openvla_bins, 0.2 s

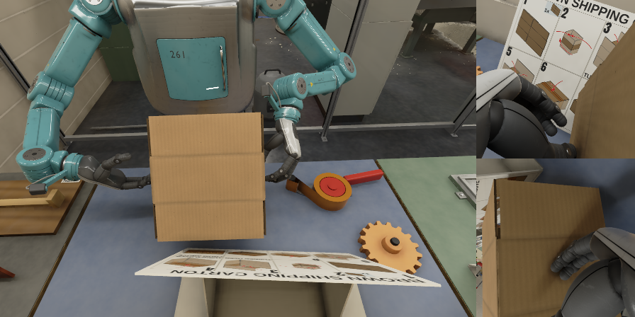R -232 21 552, 91 -32 -27, 41 56 72, 67, tips 15 6 125, 21 88 125, 4 88 125. L 65 32 579, -65 74 19, -62 -66 43, 21, tips 14 -29 124, 21 -66 125, 4 -65 125. Base. Camera 616, -2 -70 -71

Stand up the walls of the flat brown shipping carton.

136 136 119 161 126 130 185 128 128 128 128 128 128 127 128 128 136 131 121 128 129 129 84 129 129 128 128 128 128 128 128 128 128 128 128
